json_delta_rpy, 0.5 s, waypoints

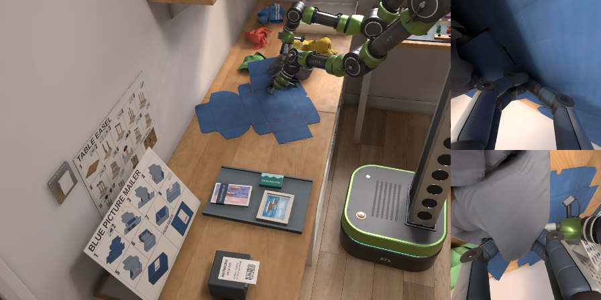R 623 -182 103, 0 54 -84, -51 72 46, 5, tips 0 -27 144, 12 -4 145, -12 -5 144. L 666 -81 19, 58 -37 -72, 3 90 -43, 0, tips 0 5 143, 12 -5 141, -12 -4 146. Base. Camera 185 1494 1221, 31 -65 -70, -93 -35 -10

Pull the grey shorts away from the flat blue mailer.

{"right": {"position": {"x": 18.7, "y": -41.3, "z": 7.3}, "rotation": {"roll": 1.5, "pitch": 0.1, "yaw": -4.4}, "grip": 0.00, "thumb": {"thumb_x": 0.0, "thumb_y": 16.0, "thumb_z": -4.9}, "index": {"index_x": 0.0, "index_y": -13.0, "index_z": -8.2}, "middle": {"middle_x": 0.0, "middle_y": -11.7, "middle_z": -7.4}}, "left": {"position": {"x": -3.3, "y": 3.2, "z": -20.6}, "rotation": {"roll": 1.3, "pitch": 0.7, "yaw": 0.3}, "thumb": {"thumb_x": 0.0, "thumb_y": -15.6, "thumb_z": -8.2}, "index": {"index_x": 0.0, "index_y": 13.1, "index_z": -1.6}, "middle": {"middle_x": 0.0, "middle_y": 13.8, "middle_z": -6.7}}}
